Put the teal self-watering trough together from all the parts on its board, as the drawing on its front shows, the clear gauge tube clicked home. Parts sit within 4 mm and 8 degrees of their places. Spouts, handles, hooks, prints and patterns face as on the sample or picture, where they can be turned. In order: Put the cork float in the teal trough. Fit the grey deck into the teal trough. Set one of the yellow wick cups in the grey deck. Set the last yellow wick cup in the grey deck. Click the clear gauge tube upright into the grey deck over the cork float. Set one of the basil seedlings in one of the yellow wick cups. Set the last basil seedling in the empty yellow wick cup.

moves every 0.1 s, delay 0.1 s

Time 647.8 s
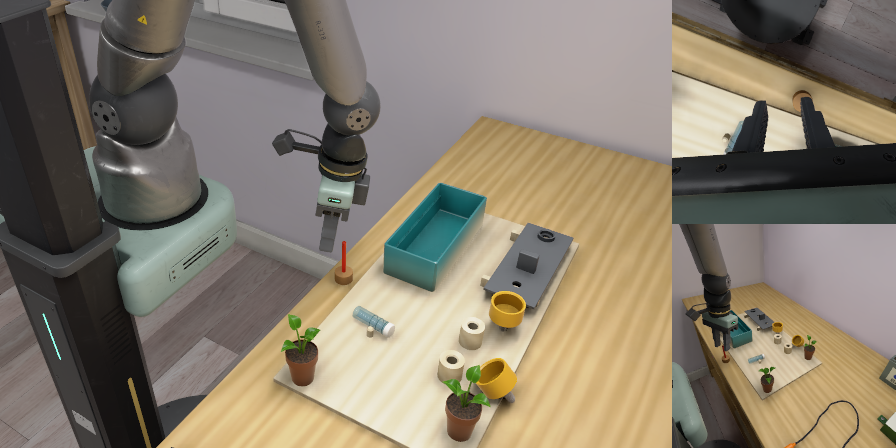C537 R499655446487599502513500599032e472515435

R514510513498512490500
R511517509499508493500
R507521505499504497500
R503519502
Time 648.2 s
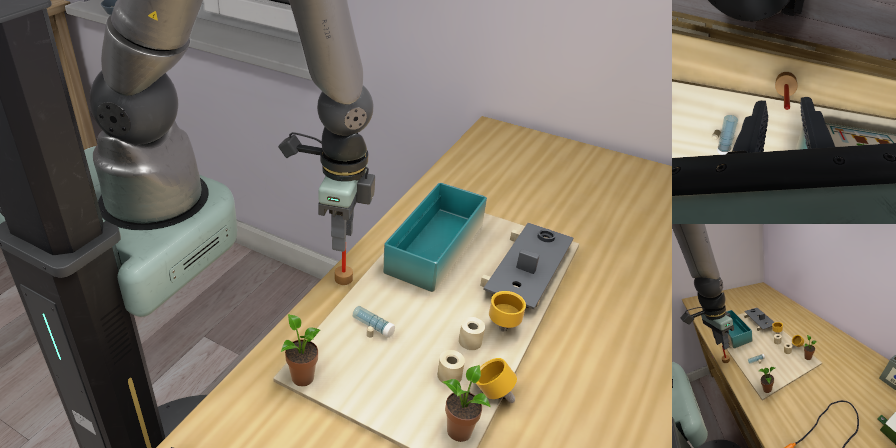C537 R505661451499600500528500596032e476515442

R501513501
R500506500
hold
hold
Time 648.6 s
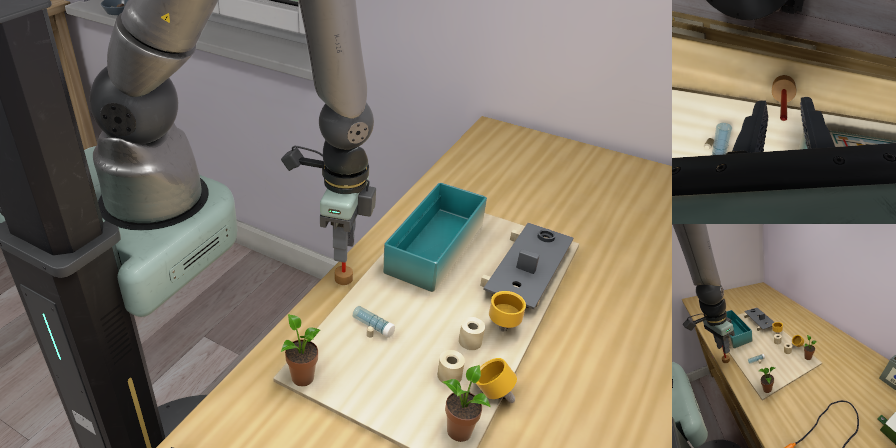C537 R505665451500600500528500596032e483519446

R500500500500500500474
hold
hold
hold
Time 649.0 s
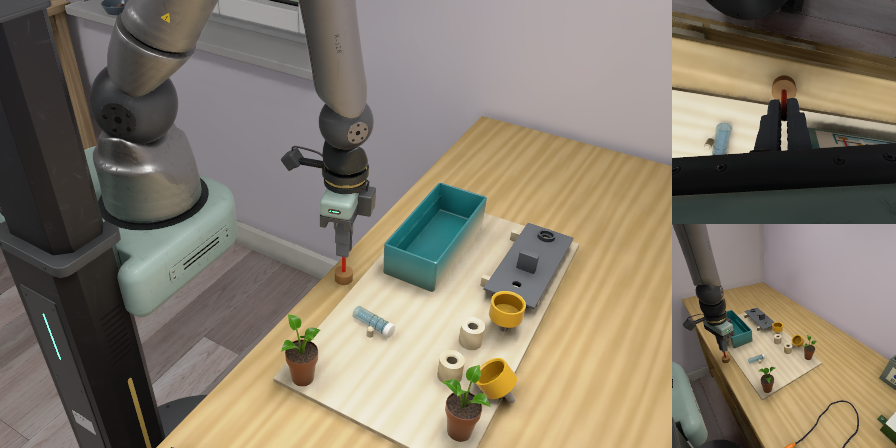C537 R505665452500600500528500596006e483519446

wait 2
R500493500
R500484500
R502471500
R506462500500501500500
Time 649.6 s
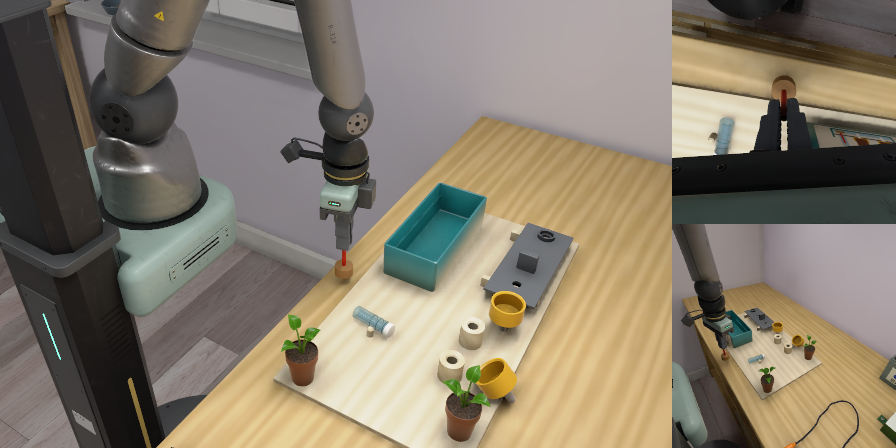C537 R505660452500600500528500596006e479517445

R517461501501504500500
R529466503501508500500
R540479504500511500500
R545492505500512500500e522509495
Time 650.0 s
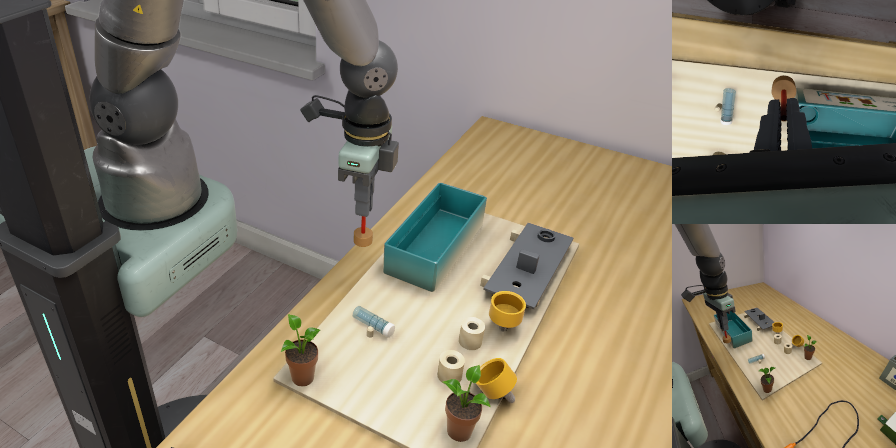C537 R515644452500600500537500593006e465510443

R545501505500512500500
R541505503500511500500
R529507503500506500500
R517508501
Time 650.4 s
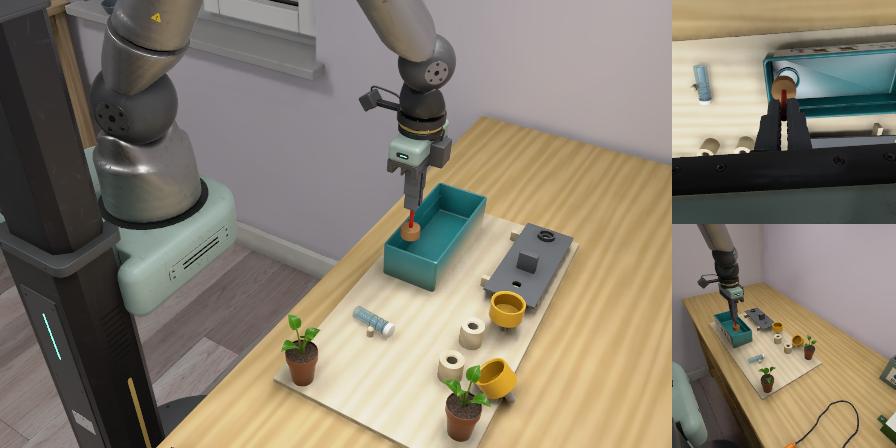C537 R533645454499600500552500585006e476516442

R506505500500501499500
hold
hold
hold
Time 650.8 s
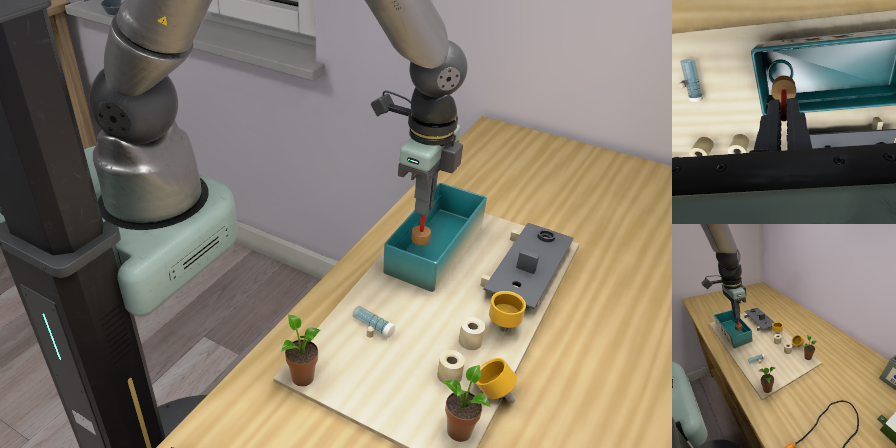C537 R536647454500600500553500585006e480518442

R498503499
R497507498
R498515498
R499523499
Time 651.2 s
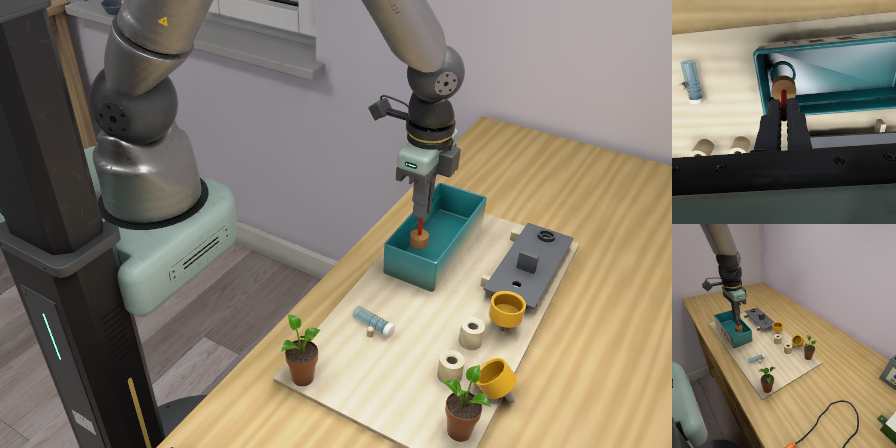C537 R535649454500600500553500585006e481518442

R500526500
R500524500
R500519500
R500513500
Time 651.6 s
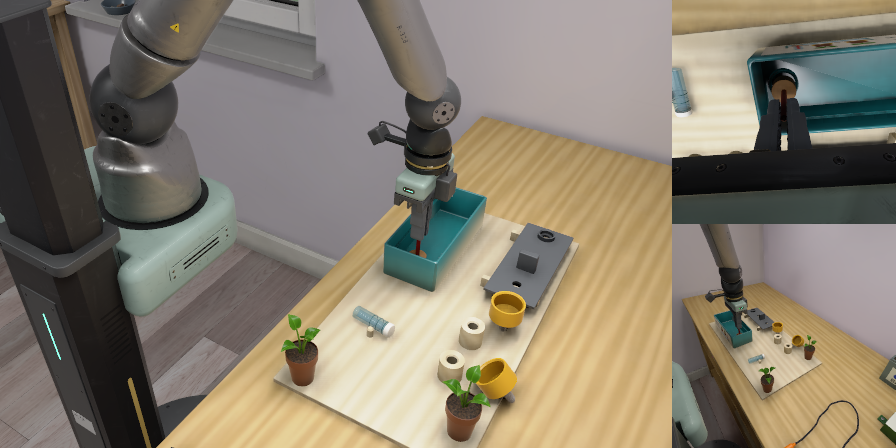C537 R535659454500600500553500585006e488523442

R500506500
hold
hold
R499501500500500500516
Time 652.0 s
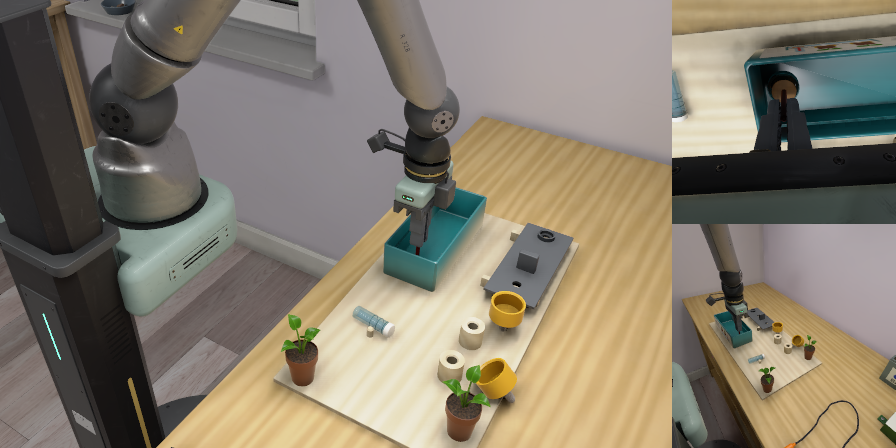C537 R535662454500600500553500585006e491525442

hold
hold
hold
hold
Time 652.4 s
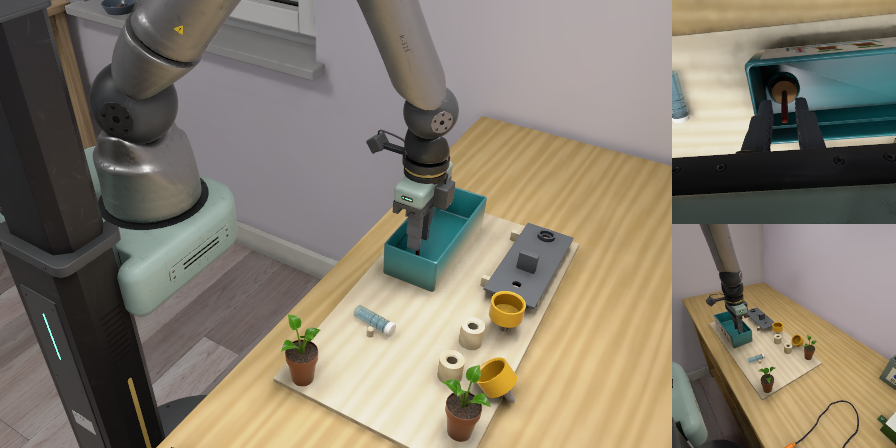C537 R535662454500600500553500585022e491525442

hold
R501494500
R502487500
R506478499e487492494
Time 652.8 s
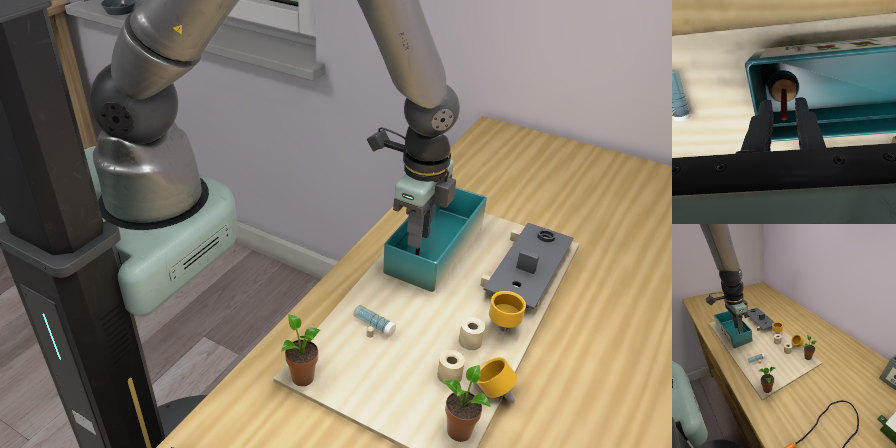C537 R535660454500600500553500585022e490525442

R514473498
R528478496
R541485496
R547492495
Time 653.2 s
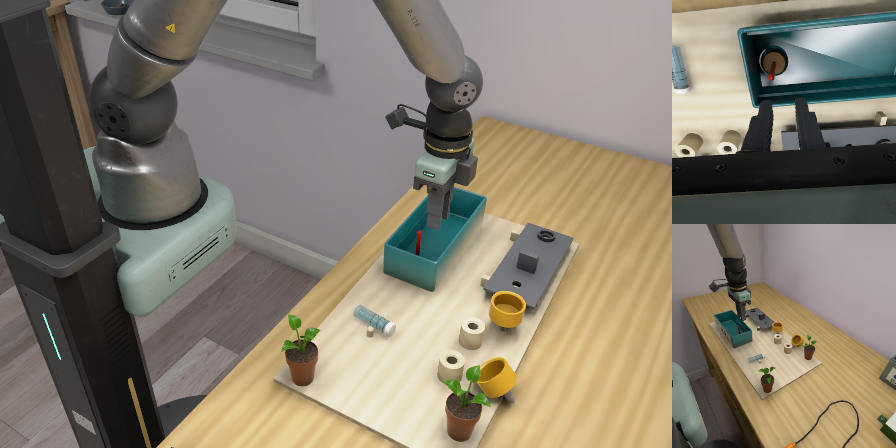C537 R544650453500600500553500585022e486522440

R548495494500501500514
R548497494
R547499494e524524495
R542503495e523525495
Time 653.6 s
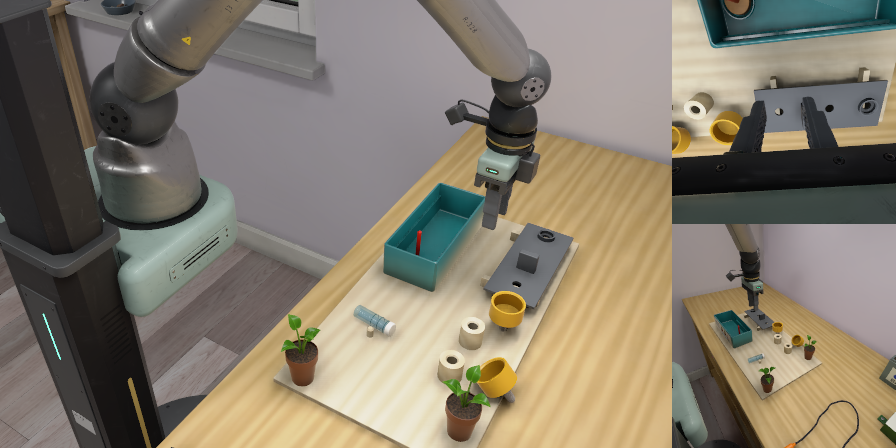C537 R566648450499600500554500584036e496530439

R536506496500501499500e521523498
R523509497
R511510499
R504506500
